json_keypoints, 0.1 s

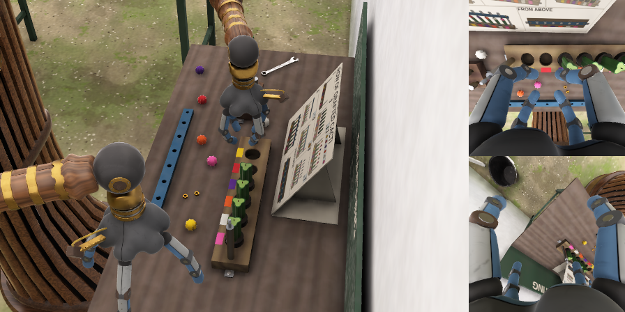R 557 -594 380, 0 0 -100, 0 100 0, 195, tips 0 -110 179, 109 0 179, 0 109 179, -109 0 179. L 658 21 187, 1 0 -100, 70 -71 1, 54, tips 0 37 179, 37 0 179, 0 -37 179, -37 0 179. Base. Camera 858 -1196 1328, -13 69 -71, 99 17 -2
{"right": {"points": [557.4, -594.7, 500.1, 557.2, -702.1, 379.7, 557.3, -486.7, 380.4], "thumb": [0.0, -109.6, 178.9], "index": [109.4, 0.0, 179.0], "middle": [0.0, 109.4, 179.0], "ring": [-109.4, 0.0, 179.0]}, "left": {"points": [657.6, 21.7, 307.4, 684.4, -4.9, 187.7, 632.5, 47.3, 187.1], "thumb": [0.0, 36.5, 178.8], "index": [36.7, 0.1, 178.6], "middle": [0.0, -36.7, 179.0], "ring": [-36.5, 0.2, 179.4]}, "base": [0.0, 0.0, 0.000]}

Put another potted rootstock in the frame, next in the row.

{"right": {"points": [557.3, -594.3, 500.1, 557.2, -701.9, 380.0, 557.3, -486.5, 380.2]}, "left": {"points": [648.3, 72.1, 329.5, 673.1, 45.8, 209.4, 622.0, 98.3, 209.6], "index": [37.2, 0.1, 178.7], "middle": [0.0, -36.8, 179.0], "ring": [-36.7, 0.2, 179.4]}}
